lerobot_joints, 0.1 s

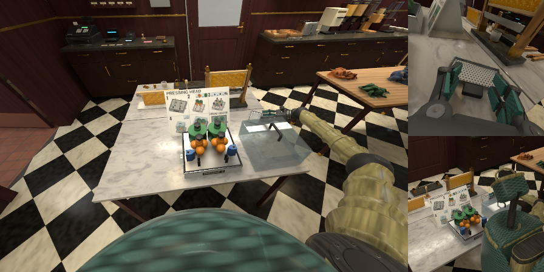R joints 56 58 118 56 145 62 -90, 901 -544 40, 46 79 -41, 86 -51 0, 66. Torso joints 625. Base. Camera 130 -12 693, 68 -6 -73, -10 -100 0
{"j1.pos": 55.8, "j2.pos": 58.1, "j3.pos": 118.1, "j4.pos": 56.1, "j5.pos": 144.9, "j6.pos": 62.4, "j7.pos": -90.2, "grip.pos": 59, "t1.pos": 624.8, "forward.pos": 0.0, "left.pos": 0.0, "turn_left.pos": 0.0}

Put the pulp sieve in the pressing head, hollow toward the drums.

{"j1.pos": 55.2, "j2.pos": 57.7, "j3.pos": 118.3, "j4.pos": 55.7, "j5.pos": 145.3, "j6.pos": 62.1, "j7.pos": -91.2, "grip.pos": 59, "t1.pos": 624.9, "forward.pos": 0.0, "left.pos": 0.0, "turn_left.pos": 0.0}
